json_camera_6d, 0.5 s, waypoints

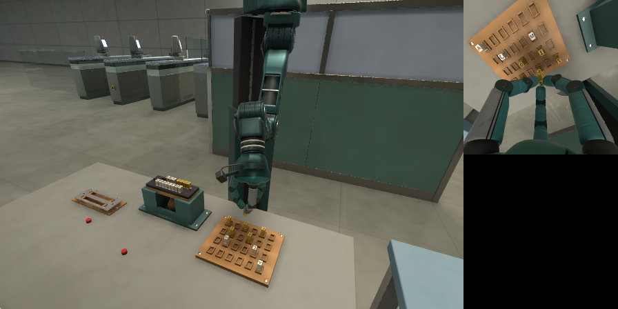R 41 138 617, -7 89 45, -9 -45 89, 10, tips 0 -13 152, 12 7 152, -11 6 152. Base. Camera 486, 2 -90 -43
{"arm": {"position": [0.041, 0.138, 0.617], "rotation": [-0.993, -0.022, -0.112, -0.090, -0.453, 0.887], "gripper": 0.010, "thumb": [0.000, -0.013, 0.152], "index": [0.012, 0.007, 0.152], "middle": [-0.011, 0.006, 0.152]}, "base": [0.000, 0.000, 0.000]}

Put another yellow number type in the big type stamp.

{"arm": {"position": [-0.113, 0.048, 0.653], "rotation": [-0.995, 0.011, -0.098, -0.093, -0.442, 0.892], "gripper": 0.000, "thumb": [0.000, -0.012, 0.151], "index": [0.007, 0.004, 0.150], "middle": [-0.007, 0.005, 0.150]}, "base": [0.000, 0.000, 0.000]}
